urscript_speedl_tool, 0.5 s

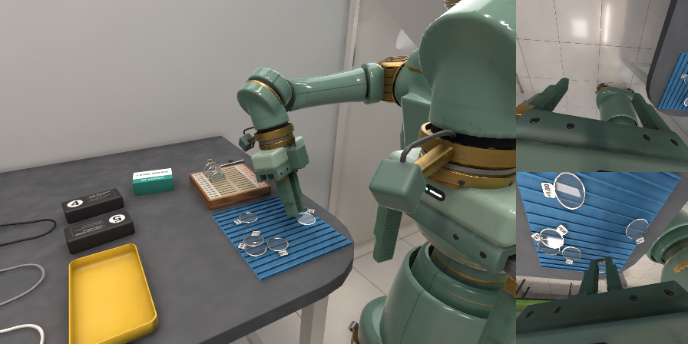R 66 304 500, 27 95 -18, 55 1 84, 13. L 156 222 218, 0 100 0, -33 0 94, 110. Camera 358, 0 42 91, 100 1 0

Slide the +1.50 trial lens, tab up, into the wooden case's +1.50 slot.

speedl(in_tool([0.157, 0.035, -0.101, -0.06, 1.45, 0.53]), a=5) # right
rq_move(230) # right
speedl(in_tool([0.000, 0.000, 0.000, 0.00, 0.00, 0.00]), a=5) # left
rq_move(0) # left
